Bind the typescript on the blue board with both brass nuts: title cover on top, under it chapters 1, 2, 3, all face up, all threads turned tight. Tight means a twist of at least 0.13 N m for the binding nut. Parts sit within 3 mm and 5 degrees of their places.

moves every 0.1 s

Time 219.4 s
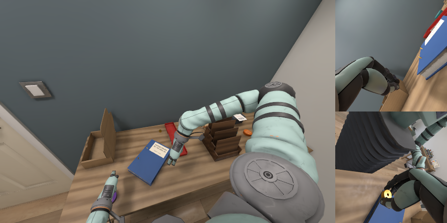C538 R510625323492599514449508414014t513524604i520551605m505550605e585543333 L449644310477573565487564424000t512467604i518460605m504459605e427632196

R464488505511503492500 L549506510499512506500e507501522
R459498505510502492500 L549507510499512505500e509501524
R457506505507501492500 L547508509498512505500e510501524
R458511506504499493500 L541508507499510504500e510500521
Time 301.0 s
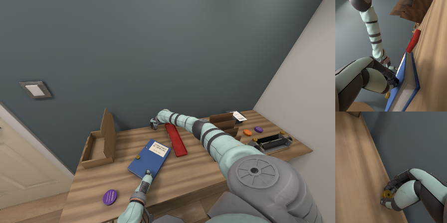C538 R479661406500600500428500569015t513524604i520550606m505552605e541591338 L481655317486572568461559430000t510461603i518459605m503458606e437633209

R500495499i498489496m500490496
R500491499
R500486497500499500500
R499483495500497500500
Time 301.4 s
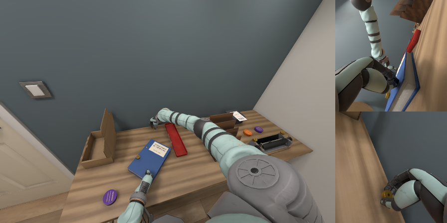C538 R479658405500600500427500569014t513524604i520550605m505551605e543589339 L481655317486572568461559430000t510461603i518459605m503458606e437633209

R498483489500492500500
R497485484500487500500
R496487480500484500500
R495488478500483500500
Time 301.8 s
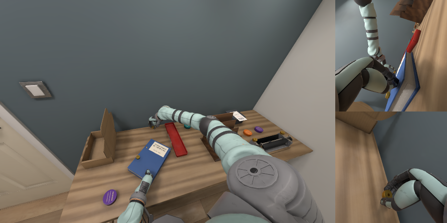C538 R478652399500600501417500555014t513524604i520550605m505551605e549587340 L481655317486572568461559430000t510461603i518459605m503458606e437633209

R496490478499482501500
R496490479499482501500
R496490479499482500500
R496492479499482500500e503497501
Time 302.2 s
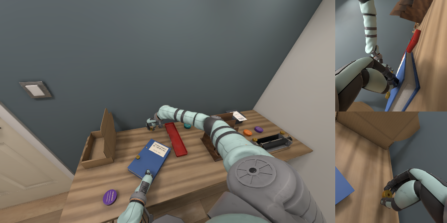C538 R476648390500600500405500531014t513524604i520550605m505551605e553587340 L481655317486572568461559430000t510461603i518459605m503458606e437633209

R497493480500482500500
R498492481500482500500
R498493481499482500500
R498494482499482500500
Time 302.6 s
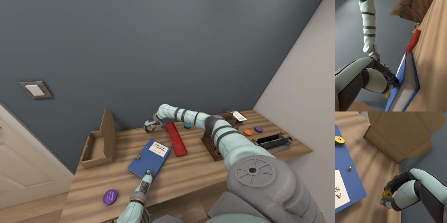C538 R475646382500600500400500504014t513524604i520550605m505551605e555586340 L481655317486572568461559430000t510461603i518459605m503458606e437633209

R498494482500482500500
R498495482500482500500
R498496482500482500500
R498497482500483500500
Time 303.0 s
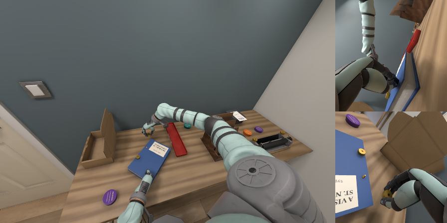C538 R474644374499600500403499476014t513524604i520550605m505551605e554587340 L481655317486572568461559430000t510461603i518459605m503458606e437633209

R498497482499483499500
R498498482499482499500
R498499482500482500500
R499499482500482500500
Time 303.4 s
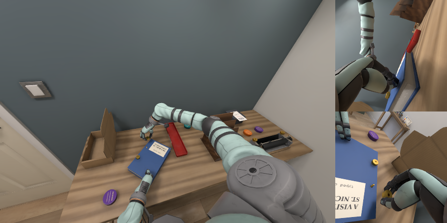C538 R474644367500600500413500451014t513524604i520550605m505551605e551588340 L481655317486572568461559430000t510461603i518459605m503458606e437633209

R499500482500483500500
R498501484500484500500
R499500488500488500500
R499500491500492500500
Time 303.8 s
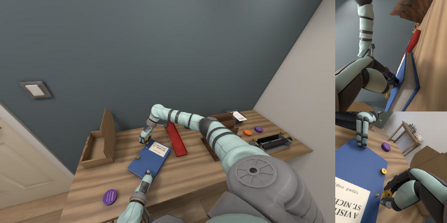C538 R473645360499600500426500433014t513524604i520550605m505551605e549589340 L481655317486572568461559430000t510461603i518459605m503458606e437633209

hold
R500499498
hold
hold
hold
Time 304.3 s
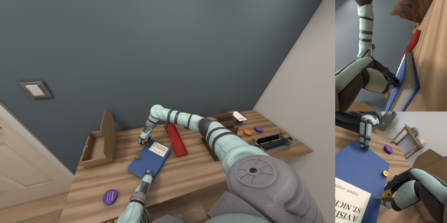C538 R473645359499600500428500430014t513524604i520550605m505551605e548589339 L481655317486572568461559430000t510461603i518459605m503458606e437633209

Re497506498
Re495515493
R500498499e494521490
Re493522489
